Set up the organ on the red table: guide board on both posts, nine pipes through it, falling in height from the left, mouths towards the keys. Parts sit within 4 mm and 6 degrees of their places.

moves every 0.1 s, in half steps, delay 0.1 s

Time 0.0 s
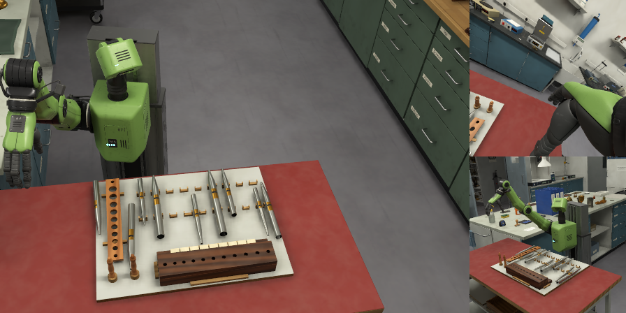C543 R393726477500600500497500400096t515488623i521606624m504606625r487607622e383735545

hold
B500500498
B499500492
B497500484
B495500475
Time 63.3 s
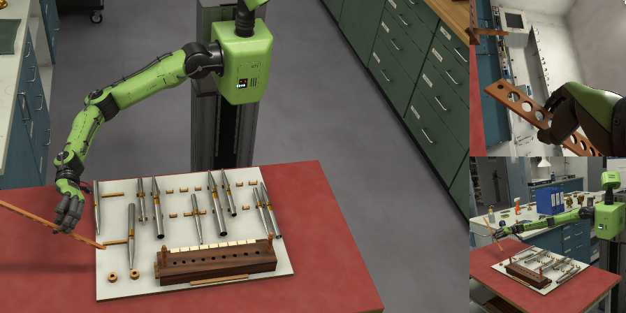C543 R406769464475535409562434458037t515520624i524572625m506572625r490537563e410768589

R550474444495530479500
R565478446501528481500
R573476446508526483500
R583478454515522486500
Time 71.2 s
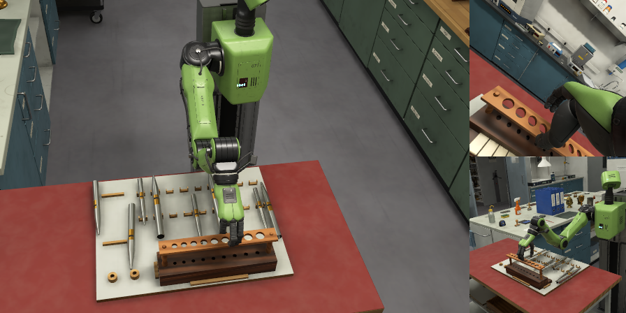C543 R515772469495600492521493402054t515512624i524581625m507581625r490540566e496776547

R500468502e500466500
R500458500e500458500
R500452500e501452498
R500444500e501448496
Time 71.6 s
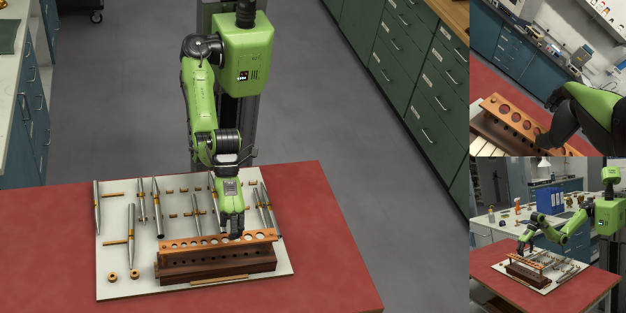C543 R515764469495600492521493402054t515512624i524581625m507581625r490540566e496769547

R500448500e501450498
R500454500e500454500
R500456500e500456500
R500458500e500458500
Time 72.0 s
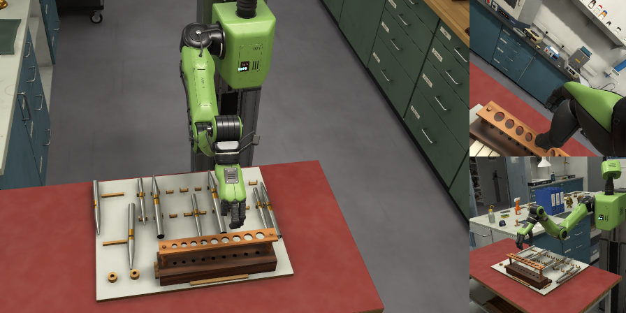C543 R515754469495600492521493402054t515512624i524581625m507581625r490540566e496758546

R502458500e500458500
R502456500e500456500
R500454502e500454500
R500454502e500454500
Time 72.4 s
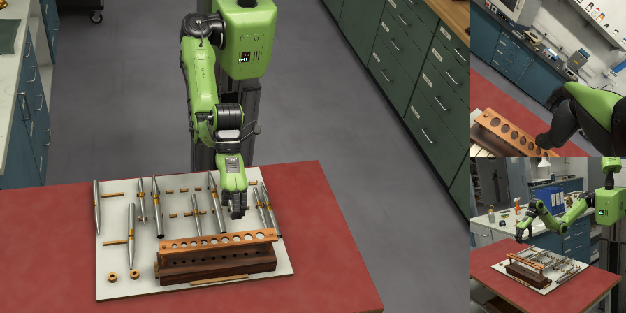C543 R515745469495600492521493402054t515512624i524581625m507581625r490540566e496749546

R500454500e500454500
R500456500e500456500
R500456500e500456500
R500456500e500456500
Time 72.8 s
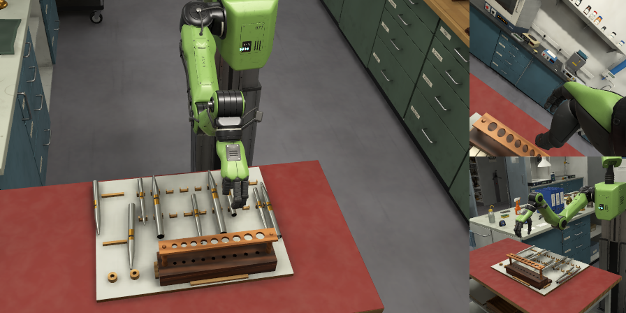C543 R515735469495600492521493402054t515512624i524581625m507581625r490540566e496739546

R500454500e500454500
R500456500e500454500
R500454500e500454500
R500456500e500456500
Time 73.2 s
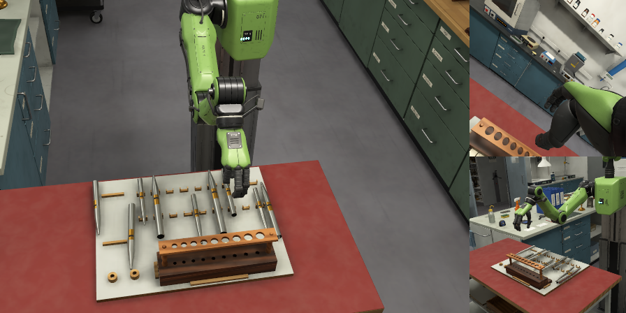C543 R515724469495600492521493402054t515512624i524581625m507581625r490540566e496730546

R500458500e500458500
R500458500e500458500
R500458502e500458500
R500456502e500456500
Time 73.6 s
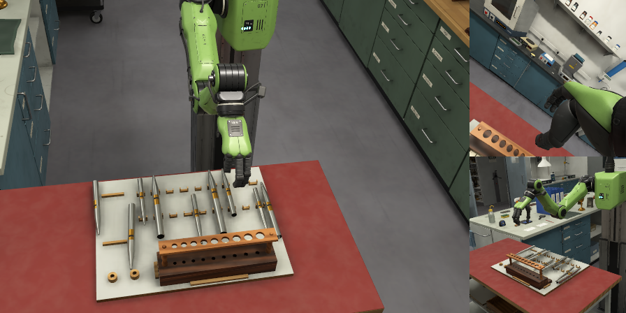C543 R515715469495600492521493402054t515512624i524581625m507581625r490540566e496721546

R502454500e500454500
R502458500e500456500
R500464500e500462502
R500474500e499470502
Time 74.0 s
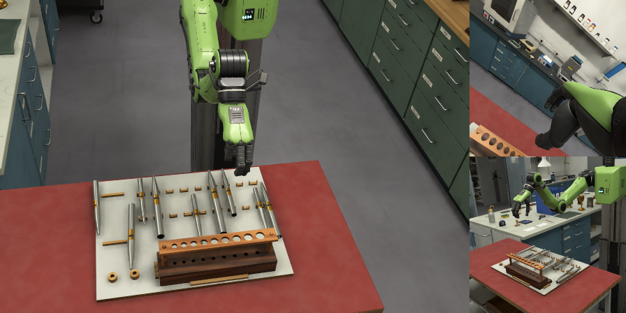C543 R515706469495600492521493402054t515512624i524581625m507581625r490540566e496711547

R500482500e499480502
hold
hold
hold
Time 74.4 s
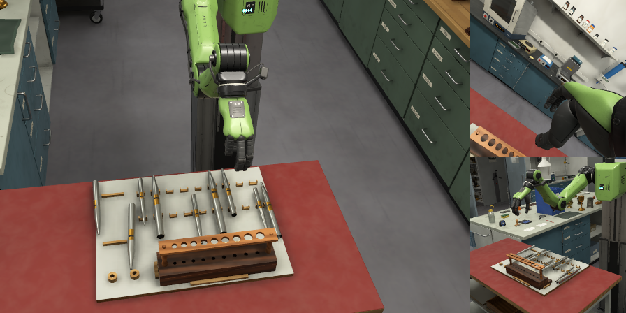C543 R515703469495600492521493402054t515512624i524581625m507581625r490540566e496707547

hold
hold
hold
B500500508
B500500523
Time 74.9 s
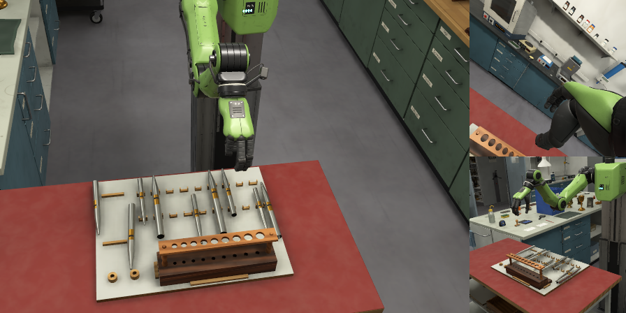C543 R515703469495600492521493402054t515512624i524581625m507581625r490540566e496707547

B500500542
R506500500 B500500556
R508500500 B500500564
B500500563
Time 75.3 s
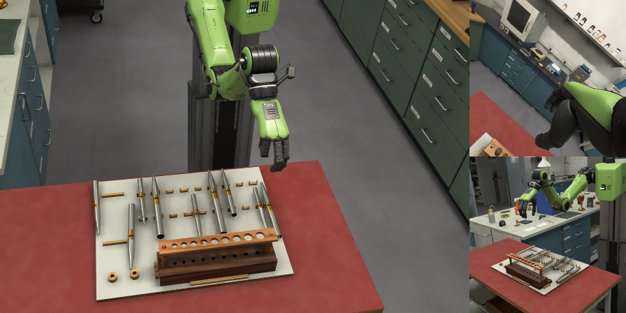C543 R539703470497600491533493406054t515512624i524581625m507581625r490540566e508707545

R500498502 B500500554
R496498501500500500500 B500500540
B500500521
R496498499
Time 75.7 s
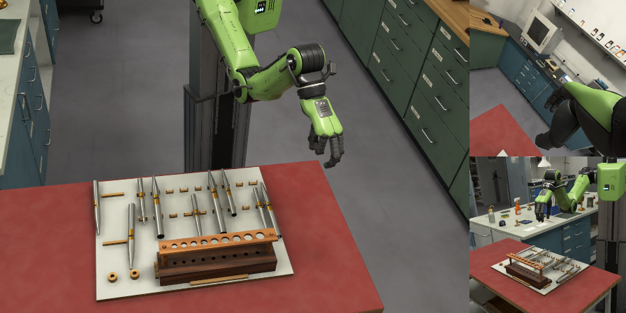C543 R564703475498600491546493411054t515512624i524581625m507581625r490540566e525707545

R496498499
hold
hold
hold
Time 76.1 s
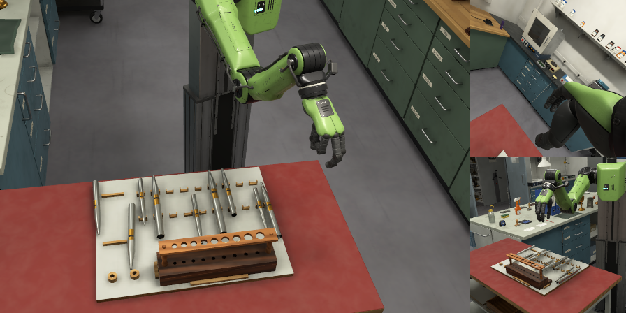C543 R565703475498600491547493412054t515512624i524581625m507581625r490540566e526707545

R500502502t500501500i500499500m500499500
R495516505505506497500t500510500i500491500m500491500
R490534509511514493500t500512500i500488500m500488500
R485550514514522490500t500512500i500488500m500488500
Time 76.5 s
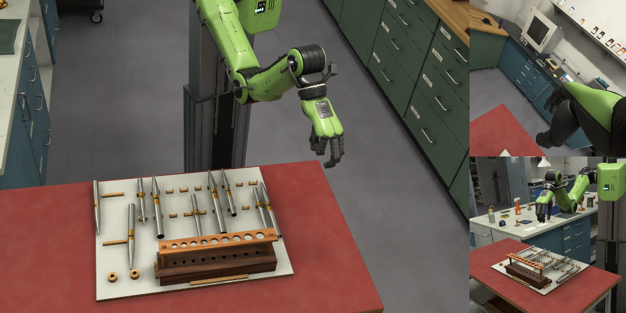C543 R565704476498600492545494411049t515514624i524578625m507578625r490540566e526708545

R482560517516526490500t500509500i500495500m500495500
R481566521518530489500t500503500i500496500m500496500
R481568523520530489500i499500500m499500500
R482566525518532491500t500504499i500497500m500497500
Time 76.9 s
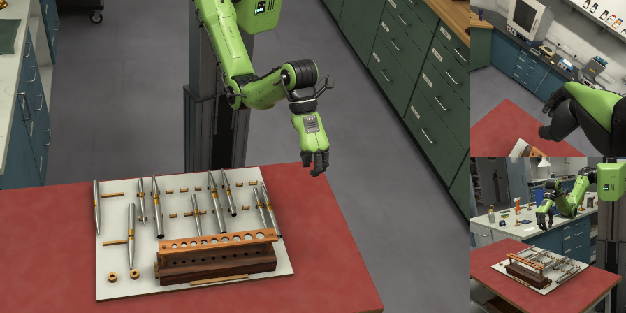C543 R561718481507600505525503403025t515527625i524567625m507567625r490540566e522716548

R482566525518532491500t500502500i500499500m500499500
R480566526516532492500t500506498i500497499m500497499r500500499
R480566528516532492500t500499500i501500500m500499500r500501500
R481566530516532492500t500499500i500501500
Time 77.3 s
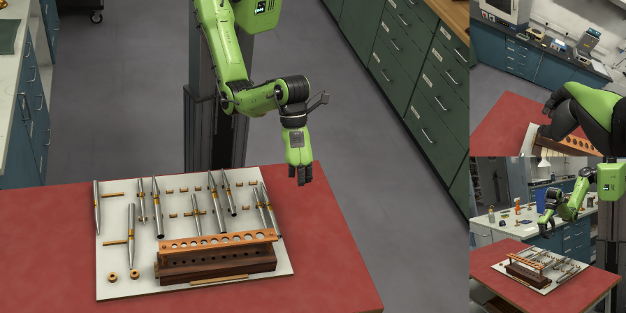C543 R558731486515598514505513401020t515529624i523565625m506565625r490540566e517724553

R481564530517532494500i500501501m500501501r500500501
R479564532515532494500m500501500
R478564535515534494500
R478564535515534494500
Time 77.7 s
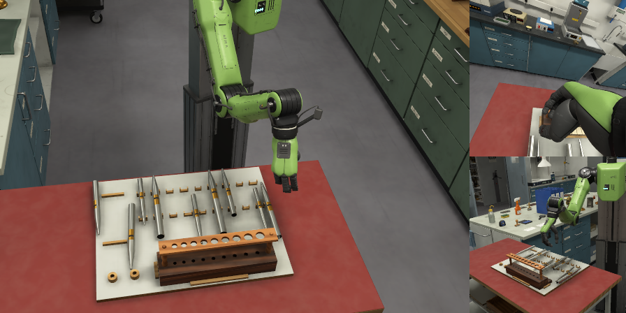C543 R555745492525595520483525405022t515529624i524566626m506565625r490540566e513732559

R478562535515534496500
R478564537515534496500
R479564538514534497500
R477562541514534497500
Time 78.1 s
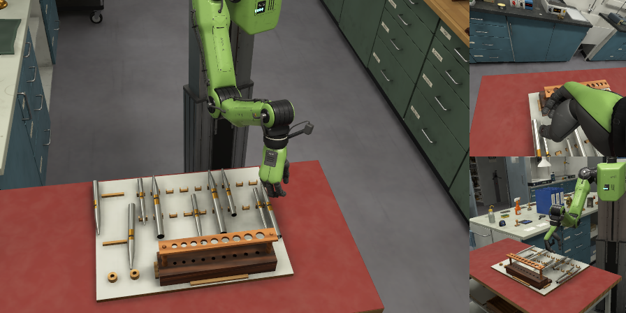C543 R550758500534591523461536415022t515529624i524565626m506566625r490540566e508739566

R478560543514534497500
R478560543512534499500
R478558545512534499500
R478556545512534499500
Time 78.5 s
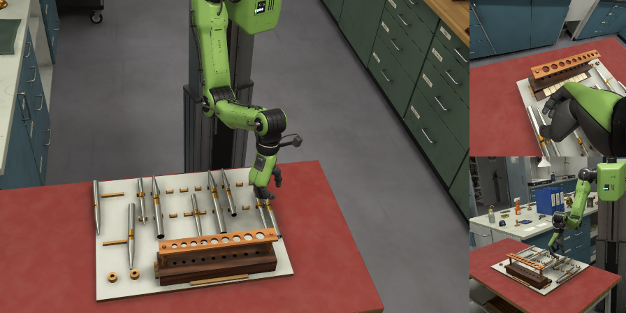C543 R546771509542588522442545432022t515529624i524565626m506566625r490540566e504745574

R478556545512536499500
R479556547512536499500
R477554547511534501500
R477552547511534501500
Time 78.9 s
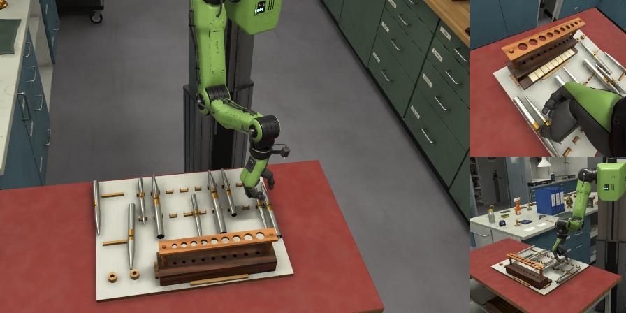C543 R541785520548586517426551456022t515529624i524565626m506566625r490540566e500750583

R479548547511534501500
R482544542509530502500
R484538535507524502500
R490532525507518502500
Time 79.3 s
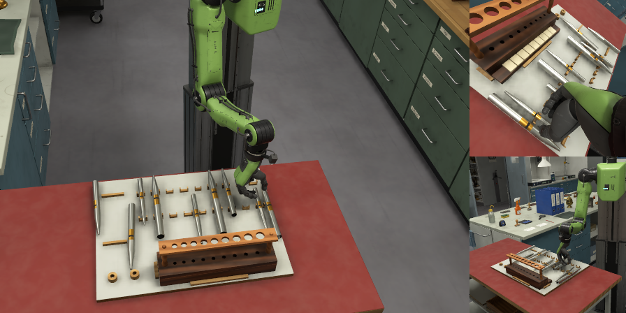C543 R537794529551585511418552478022t515529624i524565626m506566625r490540566e496752592

R494526518504514501500
R498516509
R499508504
hold
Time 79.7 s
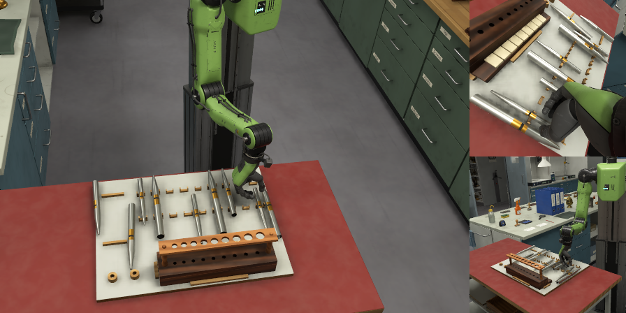C543 R536799532551585509416552486022t515529624i524565626m506566625r490540566e495753595

hold
hold
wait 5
R500510502502502501500
R502520501505502503500
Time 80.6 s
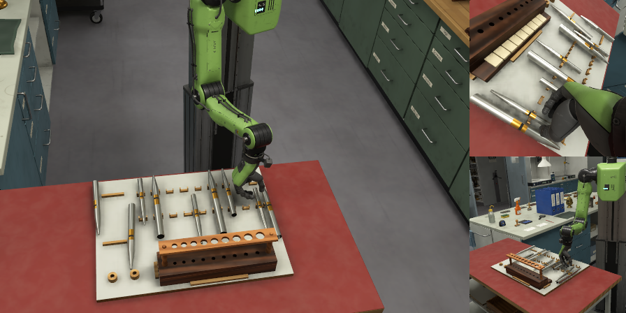C543 R536799532551586509416552486022t515529624i524565626m506566625r490540566e495753595

R504526501504502501500
R504526501
R504522501
R502514501
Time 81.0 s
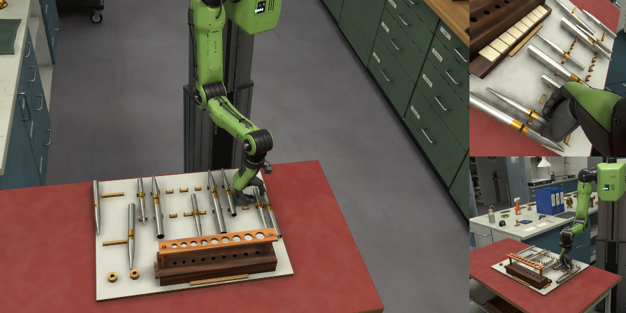C543 R537805533551586511415552488022t515529624i524565626m506566625r490540566e496753595

R500506502500500500500
R500502500
hold
hold
hold
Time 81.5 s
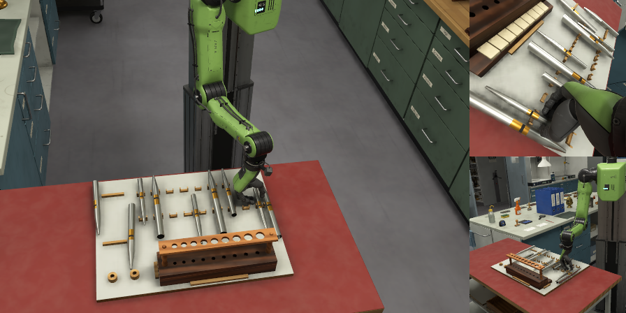C543 R537806533551585511415552488022t515529624i524565626m506566625r490540566e497753595

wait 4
Rt500504500i500494499m500495500
hold
Ri500494500m500495500
Rt500503500i500496500m500495500
Ri500496500m500495500
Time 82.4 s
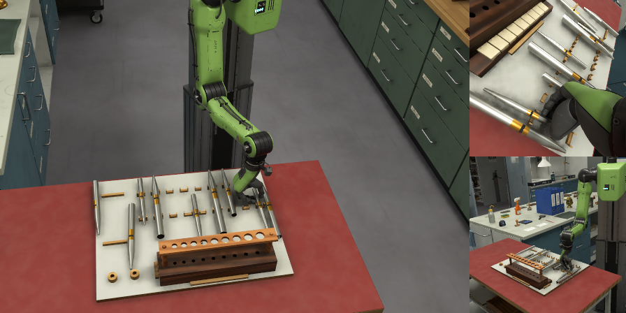C543 R537806533551585511415552488013t515532624i524559625m506560625r490540566e497753595

Rt500499500i500499500m500499500
Rt501508498i499497499m500497498r500500499
Rt501516494i498493497m499494496r500500497
Rt502522492i498490496m499491495
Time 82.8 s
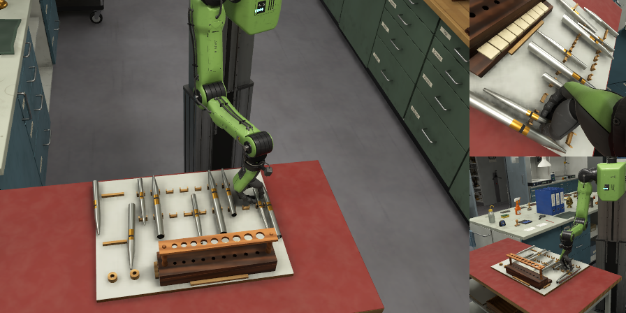C543 R537806533551585511415552488010t515532624i524558625m506558625r490540566e497753595

Rt502520493r500500497
Rm500490496r500500497
Rr500500497
Rr500500497
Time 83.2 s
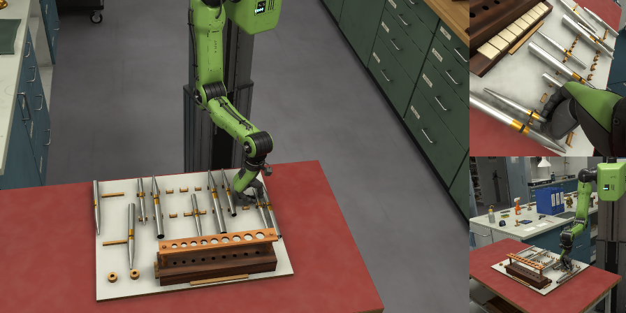C543 R537806533551585511415552488009t515534624i523557625m507558625r490540562e497753595

hold
Rr500501497
Rr500498502
Rr500498502
hold
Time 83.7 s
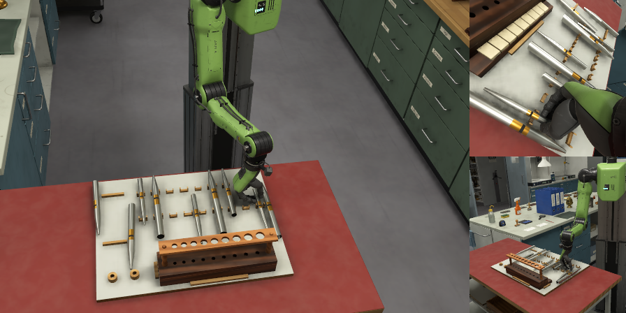C543 R537806533551585511415552488009t515534624i523557625m507558625r490540559e497753595

Rr500498502
hold
Rr500498502
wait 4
R498490500
R498480500
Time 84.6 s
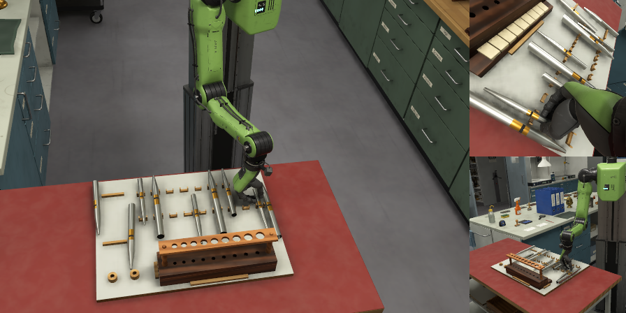C543 R537806533551585511415552488009t515534624i523557625m507558625r490536563e497753595

R498468500
R498460500
R498460499500500500500
R500468498
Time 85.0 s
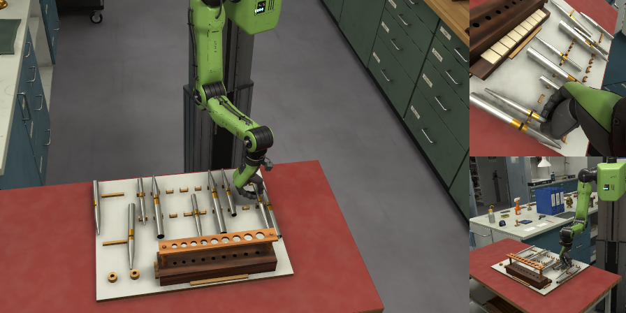C543 R537800533550586511415551488009t515534624i523557625m507558625r490536563e496753594

R500482500500500500500
R500492500
hold
hold
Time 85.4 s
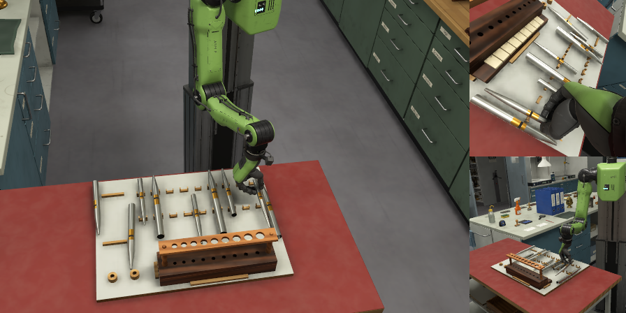C543 R536796533550586510415551488009t515534624i523557625m507558625r490536563e496753594

R498494490496490499500
R495486481494482500500
R491478471490476501500
R490474468487470499500
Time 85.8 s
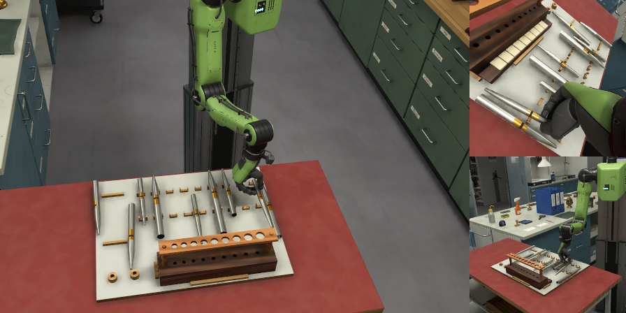C543 R536794531550586512416551481009t515534624i523557625m507558625r490536563e496753593

R487472466485468500500
R490472468486468502500
R490470468484470502500
R492470467484470502500
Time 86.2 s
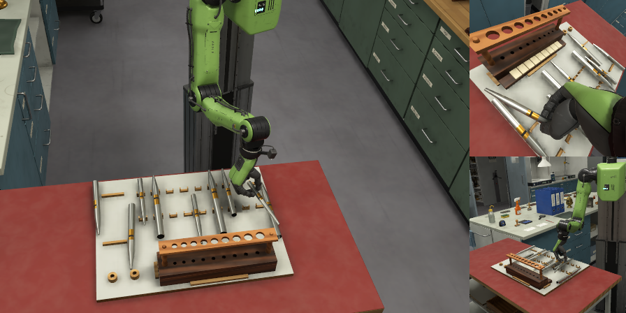C543 R533789525547587514421548461009t516534624i523557625m507558625r490536563e492752589

R490470470485468504500
R491470471485468506500
R493468471485470506500
R493468471485470506500
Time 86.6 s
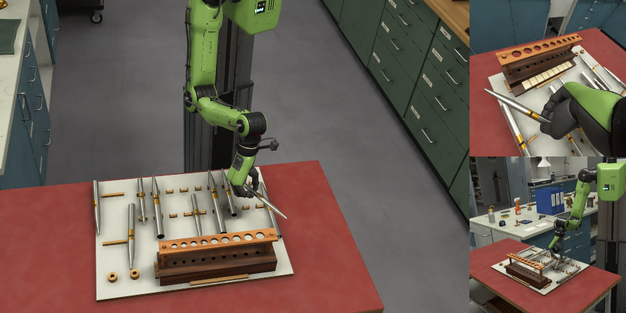C543 R531782517540591514433539437009t515534624i523557625m507558625r490536563e489751586

R495468472485472506500
R494472475485474508500
R495476479487476507500
R496478485489480505500
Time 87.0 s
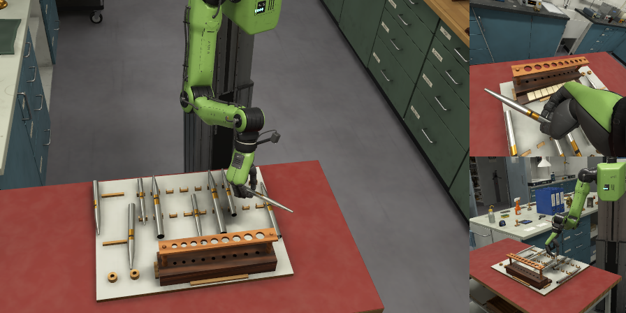C543 R529776511533594512447528420009t515534624i523557625m507558625r490536563e486749583

R499482488491486504500
R498488492495490503500
R499494496497494503500
hold
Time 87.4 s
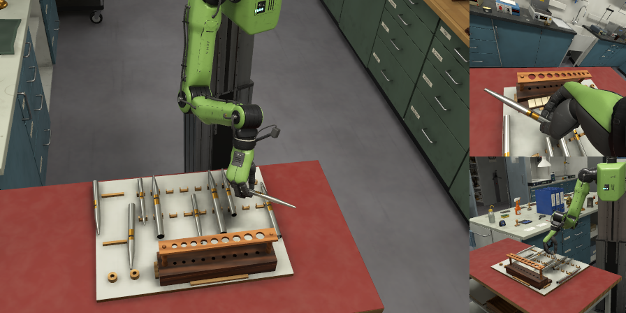C543 R528772508528596509456521413009t515534624i523557625m507558625r490536563e485749582

R502500500
hold
B500500499
B500500489
B500500472
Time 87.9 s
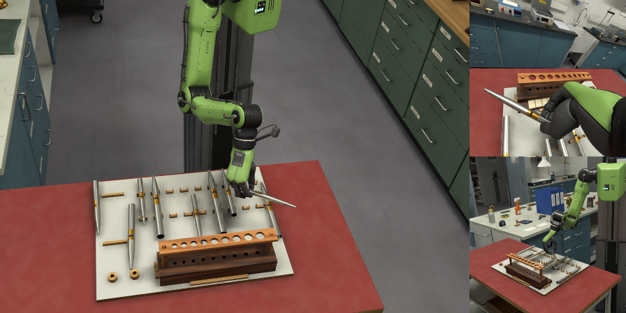C543 R528772508527596509457521412009t515534624i523557625m507558625r490536563e485749581

R498500500 B500500456
B500500452
B500500460
B500500478
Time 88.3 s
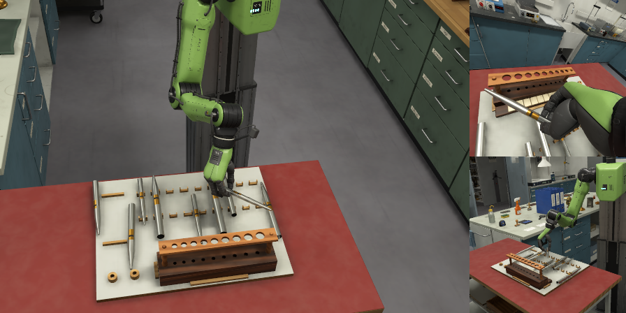C543 R510772508528596506446521418009t515534624i523557625m507558625r490536563e477749586

hold
hold
hold
R500498500
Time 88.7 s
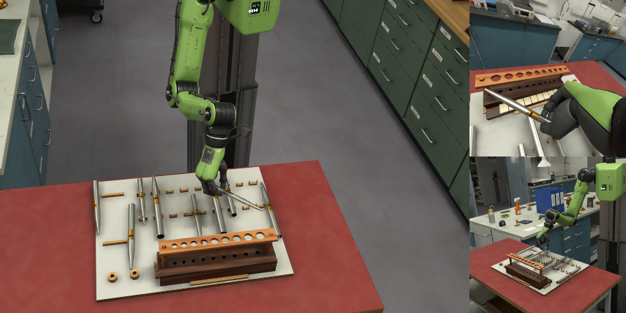C543 R507772508528596505444521420009t515534624i523557625m507558625r490536563e475749587

hold
hold
hold
R496496493497492503500
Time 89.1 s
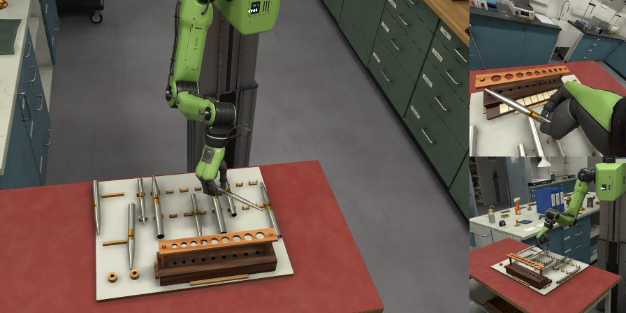C543 R507772508528596505444521420009t515534624i523557625m507558625r490536563e475749587

R492492485492486508500
R484486479488478511500
R483482473485474514500
R482480471484472517500
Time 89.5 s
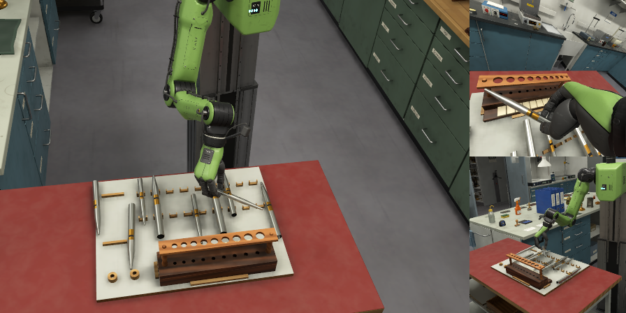C543 R505770505522598502454512412009t515534624i523557625m507558625r490536563e473748586

R482480470482472517500
R482480471482472519500
R483480473482472519500
R483480473483472521500
